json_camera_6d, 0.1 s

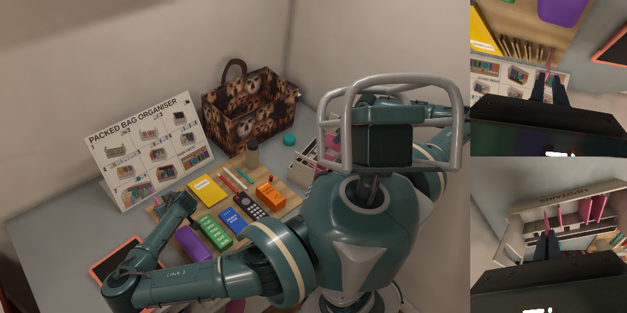R 391 -66 1418, -25 53 81, -60 57 -56, 3. L -229 169 1223, -41 17 90, -77 45 -44, 16. Base. Camera 1102, 1 -70 -72
{"right": {"position": [0.391, -0.066, 1.418], "rotation": [0.760, 0.626, -0.174, -0.600, 0.574, -0.557], "gripper": 0.003}, "left": {"position": [-0.229, 0.169, 1.223], "rotation": [0.483, 0.874, 0.053, -0.774, 0.455, -0.441], "gripper": 0.016}, "base": [0.000, 0.000, 0.000]}

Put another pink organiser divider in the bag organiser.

{"right": {"position": [0.392, -0.063, 1.420], "rotation": [0.757, 0.630, -0.177, -0.605, 0.571, -0.555], "gripper": 0.000}, "left": {"position": [-0.228, 0.168, 1.223], "rotation": [0.482, 0.875, 0.049, -0.775, 0.451, -0.442], "gripper": 0.016}, "base": [0.000, 0.000, 0.000]}
